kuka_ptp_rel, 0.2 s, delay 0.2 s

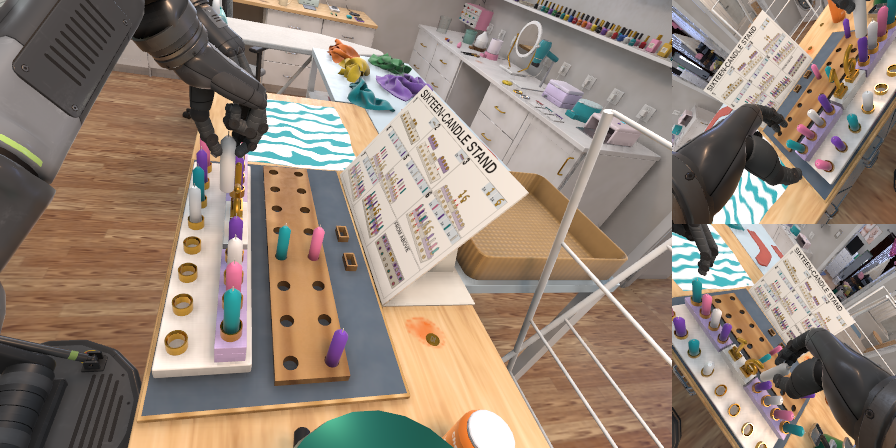R joints 121 31 -72 99 -92 89 -134, 476 -53 252, 1 0 -100, 91 42 1, 12, tips 15 33 124, 24 59 125, 6 60 125, -10 42 56, -22 42 51. L joints 114 58 -67 112 94 -90 31, 447 218 217, 0 0 -100, -91 42 0, 70, tips 15 -4 124, 24 -89 125, 6 -89 125, -10 -40 66, -21 -39 59. Torso joints 215. Base. Camera 492 -510 508, 26 74 -62, 96 -17 20

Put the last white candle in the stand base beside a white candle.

R: PTP_REL {A1 -3.35, A2 1.12, A3 -2.19, A4 7.12, A5 -3.79, A6 -2.53, A7 5.40}
R: GRIP(0.0)
L: PTP_REL {A1 -0.19, A2 -0.01, A3 -0.11, A4 -0.02, A5 -0.12, A6 0.15, A7 -0.05}
L: GRIP(70.2)
SET_torso({t1 0.9})
